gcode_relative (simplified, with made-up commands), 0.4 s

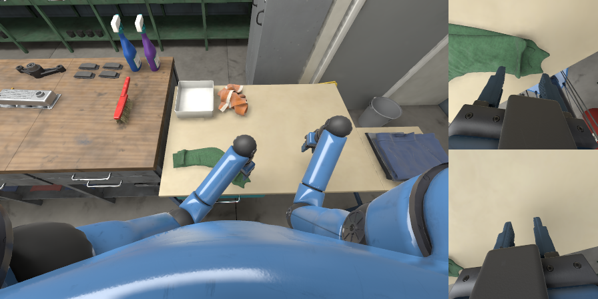R 455 -406 902, 17 -3 -99, -20 -98 0, 35. L 375 -88 878, 0 0 -100, -75 -66 0, 59. Base. Camera 95 -4 1596, 48 -3 -88, -6 -100 0

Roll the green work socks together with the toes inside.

T2 G91 G1 X-2.8 Y-4.5 Z-22.1 A1.1 B-1.2 C2.0 S58.9
